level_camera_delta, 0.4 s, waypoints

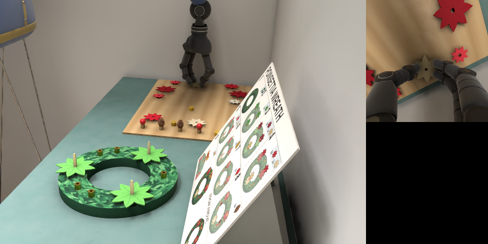R 68 444 1441, 0 100 1, -74 -1 68, 29, tips 0 -27 176, 15 23 177, -15 27 178. Base. Camera 476, 1 40 92, 100 -3 0

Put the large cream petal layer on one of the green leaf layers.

R500485499500500500484t500505498i500498499m500494499
